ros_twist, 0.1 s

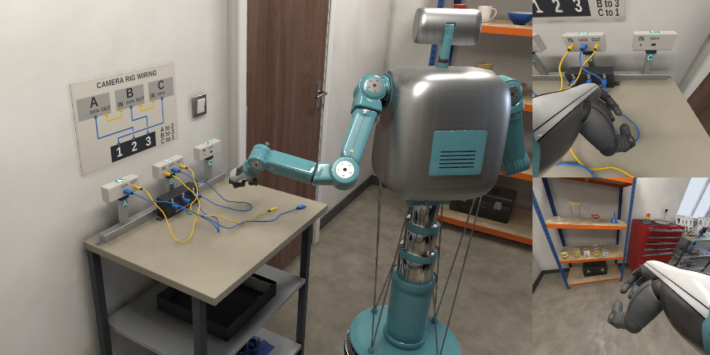R 430 -369 213, 55 15 -82, 26 -97 0, 10, tips 18 30 107, 17 65 108, 7 44 74. L 111 650 104, 51 -32 -80, -31 -93 18, 11, tips 18 -28 106, 18 -65 108, 7 -43 74. Base. Camera -1566 788 860, 91 -11 -39, -12 -99 2

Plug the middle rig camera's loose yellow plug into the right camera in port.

right_twist: {linear: {x: 0.000, y: 0.000, z: 0.000}, angular: {x: 0.00, y: 0.00, z: 0.00}}
right_gripper: {position: 0.010}
right_thumb: {thumb_x: 0.000, thumb_y: 0.000, thumb_z: 0.000}
right_index: {index_x: 0.000, index_y: 0.000, index_z: 0.000}
right_middle: {middle_x: 0.000, middle_y: 0.000, middle_z: 0.000}
left_twist: {linear: {x: -0.019, y: -0.039, z: -0.062}, angular: {x: 0.16, y: -0.12, z: -0.69}}
left_gripper: {position: 0.011}
left_thumb: {thumb_x: 0.000, thumb_y: 0.000, thumb_z: 0.000}
left_index: {index_x: 0.000, index_y: 0.000, index_z: 0.000}
left_middle: {middle_x: 0.000, middle_y: 0.000, middle_z: 0.000}
cmd_vel: {linear: {x: 0.000, y: 0.000}, angular: {z: 0.00}}
